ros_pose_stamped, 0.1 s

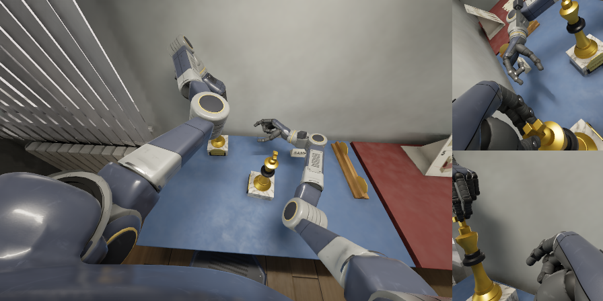R 612 6 959, -17 85 -50, 84 39 38, 39, tips 15 9 124, 15 84 125, 7 43 74, -10 40 66, -21 39 60. L 608 205 1060, 0 0 -100, -6 100 0, 7, tips 15 -35 123, 23 -59 125, 6 -54 123, -10 -41 57, -22 -41 51. Base. Head 16 53. Camera 107 21 1474, 57 16 -81, 27 -96 0
right_pose: {position: {x: 0.6119, y: 0.0056, z: 0.9586}, orientation: {x: -0.384, y: -0.775, z: -0.396, w: 0.308}}
right_gripper: {position: 0.0394}
right_thumb: {thumb_x: 0.0150, thumb_y: 0.0094, thumb_z: 0.1245}
right_index: {index_x: 0.0154, index_y: 0.0842, index_z: 0.1254}
right_middle: {middle_x: 0.0066, middle_y: 0.0433, middle_z: 0.0743}
right_ring: {ring_x: -0.0100, ring_y: 0.0405, ring_z: 0.0658}
right_little: {little_x: -0.0211, little_y: 0.0389, little_z: 0.0595}
left_pose: {position: {x: 0.6078, y: 0.2049, z: 1.0595}, orientation: {x: -0.031, y: 1.000, z: 0.002, w: 0.000}}
left_gripper: {position: 0.0065}
left_thumb: {thumb_x: 0.0155, thumb_y: -0.0350, thumb_z: 0.1233}
left_index: {index_x: 0.0227, index_y: -0.0589, index_z: 0.1251}
left_middle: {middle_x: 0.0059, middle_y: -0.0542, middle_z: 0.1230}
left_ring: {ring_x: -0.0099, ring_y: -0.0412, ring_z: 0.0566}
left_little: {little_x: -0.0217, little_y: -0.0414, little_z: 0.0514}
base: {forward: 0.0000, left: 0.0000, turn_left: 0.000}
head: {pan: 0.271, tilt: 0.934}

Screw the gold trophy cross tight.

right_pose: {position: {x: 0.6113, y: 0.0055, z: 0.9588}, orientation: {x: -0.384, y: -0.775, z: -0.396, w: 0.308}}
right_gripper: {position: 0.0392}
right_thumb: {thumb_x: 0.0151, thumb_y: 0.0091, thumb_z: 0.1245}
right_index: {index_x: 0.0154, index_y: 0.0844, index_z: 0.1254}
right_middle: {middle_x: 0.0066, middle_y: 0.0433, middle_z: 0.0744}
right_little: {little_x: -0.0208, little_y: 0.0390, little_z: 0.0589}
left_pose: {position: {x: 0.6061, y: 0.2035, z: 1.0596}, orientation: {x: 0.052, y: 0.999, z: 0.002, w: 0.000}}
left_gripper: {position: 0.0000}
left_thumb: {thumb_x: 0.0155, thumb_y: -0.0340, thumb_z: 0.1233}
left_index: {index_x: 0.0217, index_y: -0.0589, index_z: 0.1251}
left_middle: {middle_x: 0.0049, middle_y: -0.0542, middle_z: 0.1230}
left_ring: {ring_x: -0.0104, ring_y: -0.0407, ring_z: 0.0573}
left_little: {little_x: -0.0209, little_y: -0.0405, little_z: 0.0519}
base: {forward: 0.0001, left: -0.0001, turn_left: 0.000}
